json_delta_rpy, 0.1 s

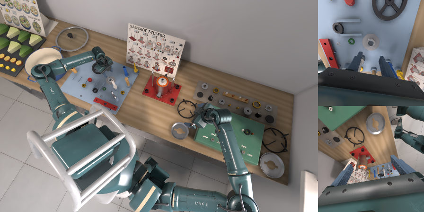R 441 -185 326, 10 41 -91, -100 2 -10, 110. L 423 466 121, 0 0 -100, 100 -1 0, 49. Base. Camera 135 -178 1081, 30 20 -93, 60 -80 2

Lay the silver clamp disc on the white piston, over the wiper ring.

{"left": {"position": {"x": -0.9, "y": 2.1, "z": -15.0}}}
